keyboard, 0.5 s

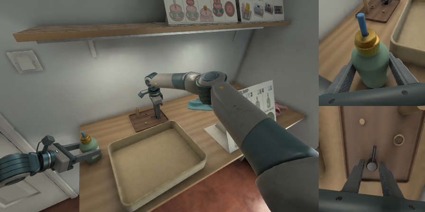R -11 559 662, 10 99 3, -34 0 94, 36. L -317 520 374, 43 58 69, 85 0 -52, 71. Head -14 36. Camera 586, 0 59 81, 100 0 0

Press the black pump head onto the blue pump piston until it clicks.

R> r25 s2 q4 x19 L> x11
